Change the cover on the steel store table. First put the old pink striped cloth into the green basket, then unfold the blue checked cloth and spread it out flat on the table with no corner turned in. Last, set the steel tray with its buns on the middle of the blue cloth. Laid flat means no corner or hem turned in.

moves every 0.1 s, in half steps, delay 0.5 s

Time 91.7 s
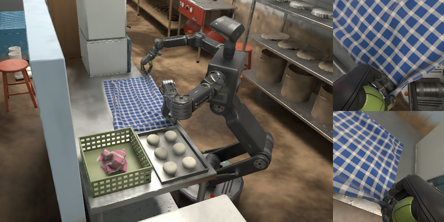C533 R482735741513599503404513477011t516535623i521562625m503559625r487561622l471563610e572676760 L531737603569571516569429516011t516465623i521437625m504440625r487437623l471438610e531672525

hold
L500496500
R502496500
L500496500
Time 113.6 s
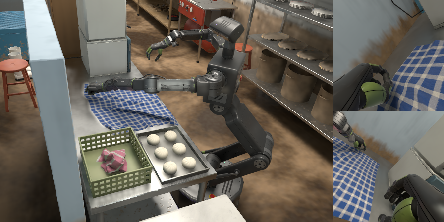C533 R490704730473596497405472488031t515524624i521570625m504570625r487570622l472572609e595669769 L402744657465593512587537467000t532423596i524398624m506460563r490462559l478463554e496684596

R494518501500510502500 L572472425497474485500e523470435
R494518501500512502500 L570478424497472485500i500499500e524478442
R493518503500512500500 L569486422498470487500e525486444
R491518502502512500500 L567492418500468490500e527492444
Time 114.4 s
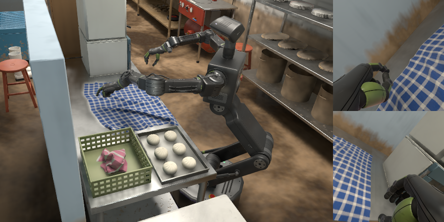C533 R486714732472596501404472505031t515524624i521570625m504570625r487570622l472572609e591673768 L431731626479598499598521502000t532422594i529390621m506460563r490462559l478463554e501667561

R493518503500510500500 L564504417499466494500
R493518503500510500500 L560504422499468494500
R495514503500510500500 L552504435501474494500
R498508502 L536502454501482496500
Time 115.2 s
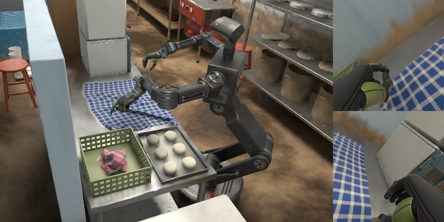C533 R482723733473596506406473521031t515524624i521570625m504570625r487570622l472572609e584678766 L459730590488599491586515548000t532422594i529390621m506460563r490462559l478463554e517669537

hold
hold
hold
hold
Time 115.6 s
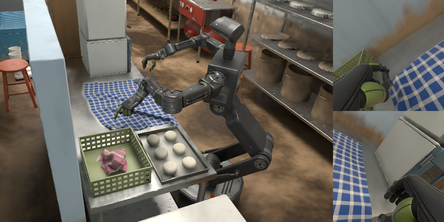C533 R482724733474596507407473524031t515524624i521570625m504570625r487570622l472572609e583678766 L464731583491599491582513556000t532422594i529390621m506460563r490462559l478463554e520671533

hold
R504498503
Re500494500
R502498500
hold
R500500500 L502500498
R492506500502502502500 L499508496500496500500
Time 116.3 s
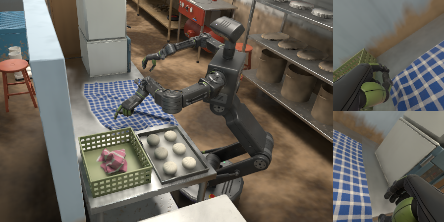C533 R482724733474596507407473524031t515524624i521570625m504570625r487570622l472572609e583678766 L464731583491599491582512556000t532422594i529390621m506460563r490462559l478463554e520671533

R482518500501506504500 L498520491502490498500
R461536500500512508500 L493538482504482499500
R447550500502516511500 L491554476506476499500
R457550500503514507500 L491554482506480499500
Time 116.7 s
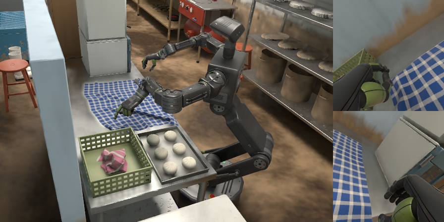C533 R482724734474596507407473524031t515524624i521570625m504570625r487570622l472572609e583678766 L464731583491599491582512556000t532422594i529390621m506460563r490462559l478463554e520670533

R478540500501508504500e473524480 L496542489502488498500
R494532501e488518489 L501532496500494500500
R502528502e497516495 L504526501
R502522502e495512495 L504520501
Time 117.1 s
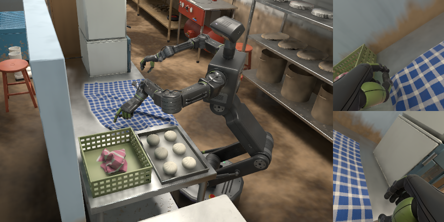C533 R477729734471595509409469529031t515524624i521570625m504570625r487570622l472572609e579681763 L463736581493599492577511563000t532422594i529390621m506460563r490462559l478463554e519672534

R502512500 L502512500
hold
hold
R500502500 Li501502501
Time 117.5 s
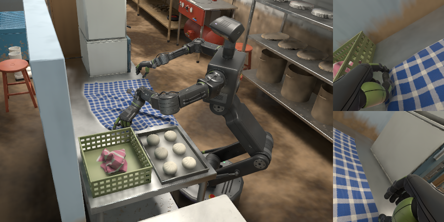C533 R470738734468594512412466534031t515524624i521570625m504570625r487570622l472572609e573687759 L461746578494600493570509571000t532422594i529390621m506460563r490462559l478463554e517674536

hold
L500506498
R498502502t501498500 L497506495
R495502505 L492506490
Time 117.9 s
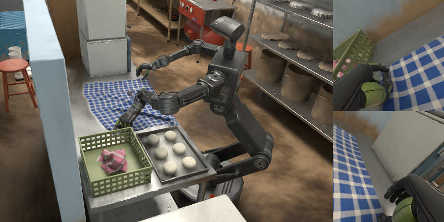C533 R470742734468594512412466534030t515525624i521570625m504570625r487570622l472572609e572689759 L462749578493599493570510571000t532422594i528389621m506460563r490462559l478463554e516675537

R491502513 L483506484i502501500
R486504518 L472508476
R484504521 L467508473i502498499e505494495
R483506523 L465508471e503496496
R481506525t498502500 L463508470e503500496
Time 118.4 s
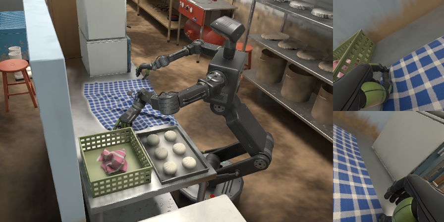C533 R470741734468594512412466534032t515523624i521570625m504570625r487570622l472572609e572689759 L461748578492599492570511571000t532422594i528393622m506460563r490462559l478463554e516675537

R481506525502502500500t497503500 L464508468i501493498
R483508525t496504500 L465510469i501492498
R485508522 L469508473i501492497
R488508518t495504500 L478508479i500493498
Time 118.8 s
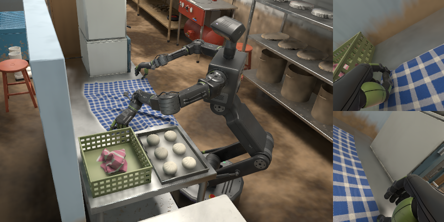C533 R468741738468594512412466534034t517521624i521570625m504570625r487570622l472572609e572689758 L456749574492599493570511571000t532422594i529395623m506460563r490462559l478463554e517675536

R491508515t495504500 L484506487
R496508511
Rt495504499 Li499495498
Li500496498
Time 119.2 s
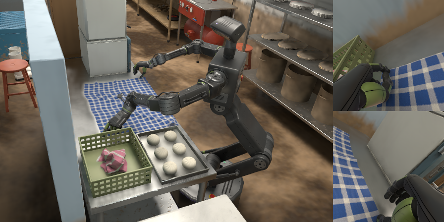C533 R464741742468594512413466535033t517522625i521570625m504570625r487570622l472572609e570688757 L447749568493599493570510571000t532422594i530391622m506460563r490462559l478463554e517675536

hold
hold
R501506506 Li500498499
Rt497500500 Li500499499
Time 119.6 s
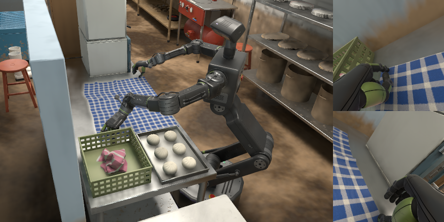C533 R463741743468594512413466535031t516524625i521570625m504570625r487570622l472572609e570688757 L445749566493599493570510571000t532422594i530388621m506460563r490462559l478463554e517675536

hold
R500506508 Li499501500
R500506512t498499500 L500500498i499503501
R499502516 L500492498
R498492518 L502476500i499504501
R499474516 L505456505e510484492
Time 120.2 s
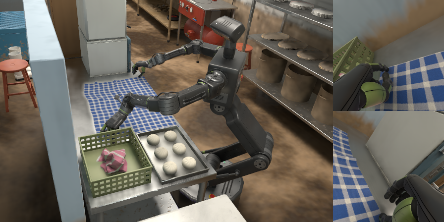C533 R463742743468594512413466535030t514525624i521570625m504570625r487570622l472572609e570689757 L445749566493599493570510571000t532422594i529386620m506460563r490462559l478463554e517675536

R500450508t500499500 L507434507i500502501e510478492
R506438489500494500500t502499500e503464507 L513422507500504500500i500500501e515480487
R512438460500484500500e505462507 L521418506500512502500e525484478
R517444434500474498500e503468505 L525416507499520504500
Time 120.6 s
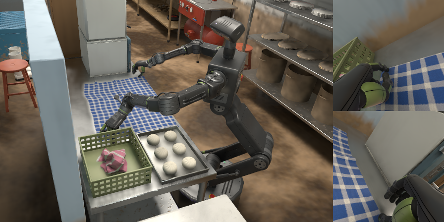C533 R462741744468594512413466535030t515525624i521570625m504570625r487570622l472572609e570688757 L445749566494600493570509571000t532422594i529388620m506460563r490462559l478463554e517675536

R520446418501468496500e503466505 L529416508497526504500
R519450414501466496500 L531420506495530503500
R521462414501466494500 L536430501495530503500
R519466416501468496500 L541438498495532503500
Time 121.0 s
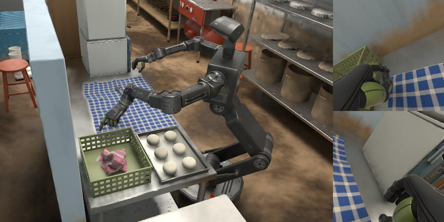C533 R462731744468594511412466532031t514524624i521570625m504570625r487570622l472572609e571684759 L447735567494600493572509569000t532422594i529390621m506460563r490462559l478463554e519672534

R518476420503470496500 L546452493496534501500
R518480422505470497500e482478486 L547458489496536501500
R517484424505470495500e481474484 L547460489493536503500
R517484426505470495500 L547462489493534503500
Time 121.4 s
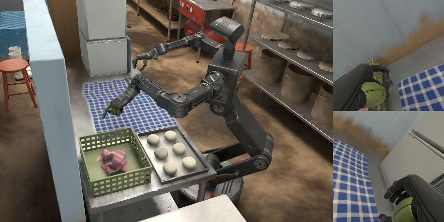C533 R466721726469595505406469510031t515524624i521570625m504570625r487570622l472572609e571676759 L453718568490599493584512553000t532422594i529390622m506460563r490462559l478463554e528671527

R516486428505470497500 L547464489494532501500
R515484438503476496500 L540468492496530501500
R512490460502484498500 L527478495498520500500
R506494479500490500500 L515486497498510500500
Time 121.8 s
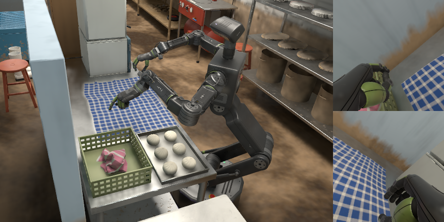C533 R469716708471596501405472487031t515524624i521570625m504570625r487570622l472572609e569672757 L462707566487599493595515529000t532422594i529390622m506460563r490462559l478463554e540675519

R504496493
L504496503500502500500
R502498500500500500500
hold
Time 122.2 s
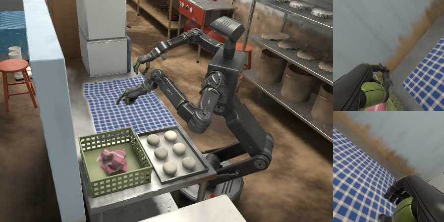C533 R472713693474597499409475467031t515524624i521570625m504570625r487570622l472572609e564668753 L470701564484598493598517506000t532422594i529390622m506460563r490462559l478463554e551681515

hold
hold
L502498500t500505506i499500500m500501503
Lt498524522i497501502m500500522r500504509l500500502
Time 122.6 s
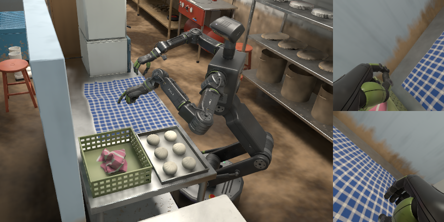C533 R472713691474597498410475464031t515524624i521570625m504570625r487570622l472572609e563667753 L472699564484598493599517502000t532422594i528390622m506460563r490462559l478463554e552682515

Lt491560532i494503502m499477551r499495541l501503525
Lt487574524i494504502m499446556r498464561l499482549
Lt486563508m499436537r497436551l492445548
Lt490539497r498441523l493431523
Lm500478500l497454501
Lr500484498l500480494
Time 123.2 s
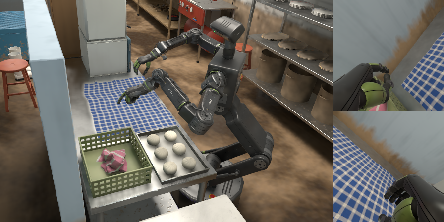C533 R472713691475597498410476464031t515524624i521570625m504570625r487570622l472572609e563667752 L471700564484598493599516502000t532428602i527390622m506462570r490463561l478463554e553682515

Lt499503499r500491498l500494497
Lr500494499l499494497
hold
hold
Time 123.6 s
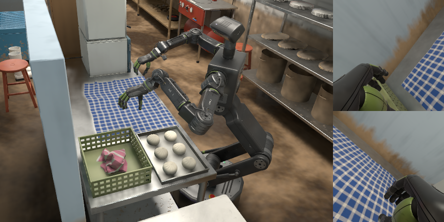C533 R472713691475597498410476464031t515524624i521570625m504570625r487570622l472572609e563667752 L471700564484598493599516502096t517507625i522394624m504398626r487405624l472407608e553682515

hold
hold
hold
hold
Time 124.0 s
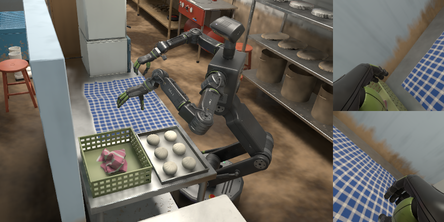C533 R472713691475597498410476464031t515524624i521570625m504570625r487570622l472572609e563667752 L471700564484598493599516502096t515512623i521394624m504394625r487394622l472397603e553682515

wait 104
R506498489502496500500 L510496492498502500500t500496501i500503501m500503500r500502500l500502501
R511496474502490500500 L518496479498508500500t500483501i500517501m500513500r500512500l501509505
R520494449504480501500 L530494461496516501500l501508504e544540495
R527494426506472501500e478484477 L540490445494520501500t500487500i500513500m500512500r500511500l501506503e556548495
R531494414508468502500 L548490434494524501500t500488500i500512500m500512500r500511500l500507503e563548500
R532494411508468500500 L551490431492526500500t500486500i500513500m500512500r500512500l500508503e565546503
R535496409508466500500 L551490431491526502500t500486500i500513500m500512500r500511500l500511502e558544507
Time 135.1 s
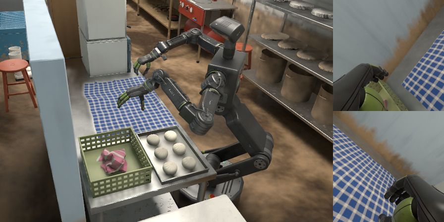C533 R473713689475597498411476462031t515524624i521570625m504570625r487570622l472572609e563667752 L472699563484598493599516501096t515510623i521396624m504395625r487395622l472397603e553683515

R533496409508466502500 L550492433491526502500t500489500i500511500m500512500r500512500l500513501e551540510
R533496409506466501500 L551492431492526500500t500493500i500505500m500512500r500512500l500511500e543532511
R533496409506466501500 L551492431490526500500t500499500i500504500m500505500r500505500l500510500e535524509
R534496411508464502500 L548498432490526500500t500498500m500504500r500505500l500503500e531520508
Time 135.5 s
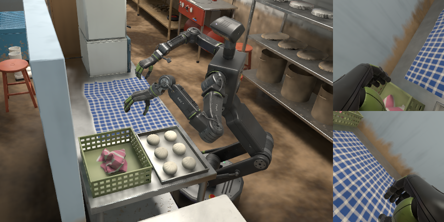C533 R478712672475597498421478443031t515524624i521570625m504570625r487570622l472572609e559665748 L481698550482598492597516484061t515491624i521416625m504412625r487411622l472407608e565692514

R538498414508466502500 L548506434492528500500t500497500i500503500m499500500r500503500l500504500e525518509
R538500420507468505500 L542512441492526500500t500498500i500501500m500502500e521516508
R539504428506468511500 L537516448490524500500t500495499i500503500m500502500e517514507
R540506434505468513500 L534518454490522500500t500501500i500499500m500501500
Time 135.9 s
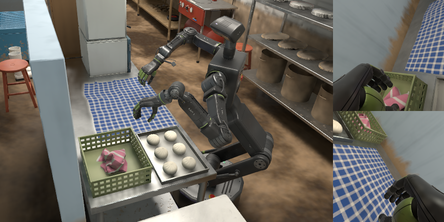C533 R485712649475597498440483422031t515524624i521570625m504570625r487570622l472572609e550662736 L492696533479597490591516462034t515477624i521429625m504428625r487426622l472424610e578702516

R543508437503468515500 L533524456492522498500
R543508439503470517500 L531530455492522498500
R543508439505470517500 L531532455490524500500t500501500
R545510438505470515500e482524456 L529532455490522500500
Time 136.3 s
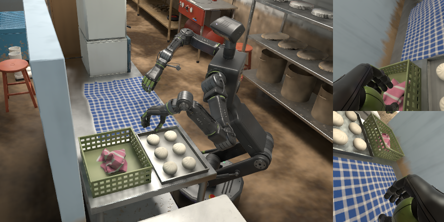C533 R492712632473596497460486409031t515524624i521570625m504570625r487570622l472572609e545661727 L500699520477597489583514446031t515476624i521431625m504429625r487429622l472427610e583705517

R545510438505468515500e482548460 L529532457492522500500
R540508441503468517500e484548456 L529534459492522500500e516490499
R540508441503470517500e487530451 L531534457490522500500e521480496
R542510441505470515500e488532447 L531532457490522500500e515480495
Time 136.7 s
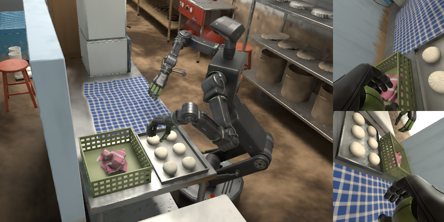C533 R501714618462592494484487402031t515524624i521570625m504570625r487570622l472572609e541662719 L507705510475596488572511431031t515476624i521430625m504430625r487429622l472428610e586707519

R543510439505470515500e491530443 L529532457492524500500e514472493
R540512443505470517500 L526534460492524500500
R536520450505472515500e496524448 L524540464492522500500e505480495
R525542464502480511500e499562463 L517556475492514498500e511486498
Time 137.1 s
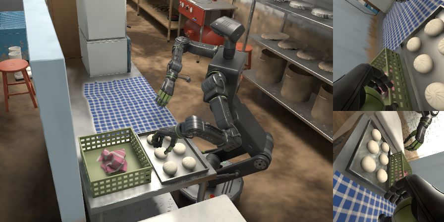C533 R510717604454588488509491401031t515524624i521570625m504570625r487570622l472572609e538669710 L514712500472595487559507419031t515476624i521430625m504430625r487429622l472428610e589707519

R514560480499490504500e505588476 L511568486496506499500e511504504
R505554493e509582487 L505558495498502500500
R502536500e510562492 L500538500
R500516502e507536495 L497516504
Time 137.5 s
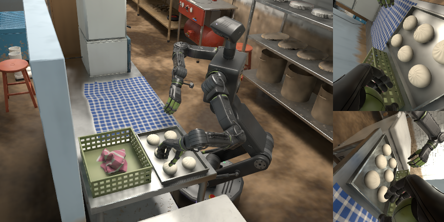C533 R518720590447582480532498405031t515524624i521570625m504570625r487570622l472572609e536674699 L520720490469594487544502410031t515476624i521430625m504430625r487429622l472428610e593702518

R499506504e503512496 L499502504
hold
hold
hold
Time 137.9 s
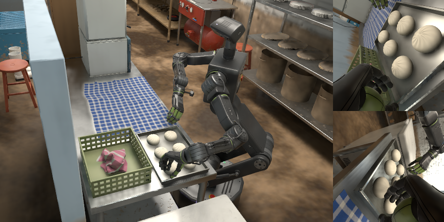C533 R521732585446581477539500408031t515524624i521570625m504570625r487570622l472572609e537692694 L522734487468594487539500408031t515476624i521430625m504430625r487429622l472428610e595703519

L500498502
R497498504
hold
R497498504
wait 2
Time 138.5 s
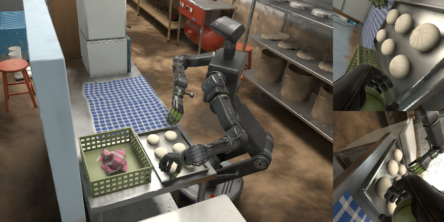C533 R521733585446581477539500408031t515524624i521570625m504570625r487570622l472572609e537694694 L522734487468594487539500408031t515476624i521430625m504430625r487429622l472428610e595704519

hold
R504506503t501503500i500499500r500499500l501499500 L501504504t500497500i500501500m500501500r500501500l500501500
R508514502t501507499i500497500m500498500e505524493 L503510505t500493499i500503500m500502500
R510522500t500502500i500499500m500499500e512546492 L505520505t500498500i500501500m500501500
R510528500t500505499i500497500m500498500e516554491 L507528505t500502500
R508530502t500497500i500501500m500500501e516548493 L505528503
R504526503m500500501e513536495 L502524502
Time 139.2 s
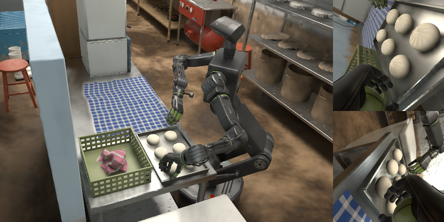C533 R521732585446581477539500408031t515524624i521570625m504570625r487570622l472572609e537693694 L522734487468594487539500408031t515476624i521430625m504430625r487429622l472428610e595704519

R500520502t500496501m500501500e509522496 L500518502
R498512502m500500499 L497512504
hold
R499500504 L500498502
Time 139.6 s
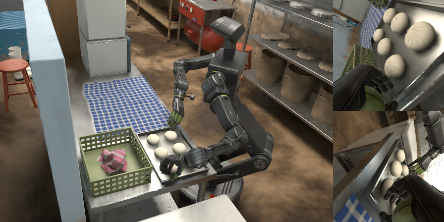C533 R523737585446581477539500408025t515528624i521568625m504569625r487570622l473572609e539702693 L523739487468594487539500408027t515473624i521431625m504431625r487430622l472428610e597706520

hold
hold
hold
hold
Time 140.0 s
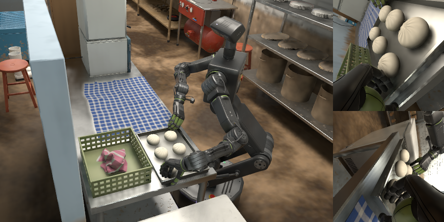C533 R523742585446581477539500408029t515525624i521569625m504569625r487570622l473571609e541707693 L523744487468594487539500408030t515476624i521431625m504431625r487430622l472428610e597707521

L497498504
L497498505
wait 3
Rt500505500i500496500m500496500r500494500l500495500 Lt500496500i500505500m500505500r500505500l500505500
hold
